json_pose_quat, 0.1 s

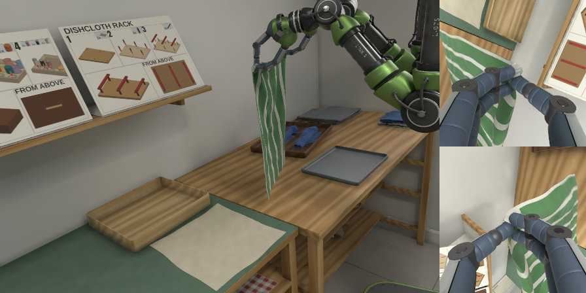R 521 -148 492, 67 -4 -74, -74 4 -67, 0, tips 0 -7 145, 12 4 146, -12 4 146. L 522 148 491, 67 4 -74, 74 4 67, 0, tips 0 6 145, 12 -6 146, -12 -5 147. Base. Camera 140 1135 635, 46 -82 -35, -89 -45 -12
{"right": {"position": [0.521, -0.148, 0.492], "rotation": [0.245, -0.642, 0.678, -0.260], "gripper": 0.000, "thumb": [0.000, -0.007, 0.145], "index": [0.012, 0.004, 0.146], "middle": [-0.012, 0.004, 0.146]}, "left": {"position": [0.522, 0.148, 0.491], "rotation": [0.247, 0.642, 0.677, 0.261], "gripper": 0.000, "thumb": [0.000, 0.006, 0.145], "index": [0.012, -0.006, 0.146], "middle": [-0.012, -0.005, 0.147]}, "base": [0.000, 0.000, 0.000]}

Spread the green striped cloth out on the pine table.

{"right": {"position": [0.515, -0.154, 0.487], "rotation": [0.246, -0.642, 0.678, -0.260], "thumb": [0.000, 0.013, 0.133], "index": [0.012, -0.012, 0.138], "middle": [-0.012, -0.012, 0.138]}, "left": {"position": [0.515, 0.142, 0.487], "thumb": [0.000, -0.015, 0.133], "index": [0.012, 0.011, 0.138], "middle": [-0.012, 0.012, 0.138]}}
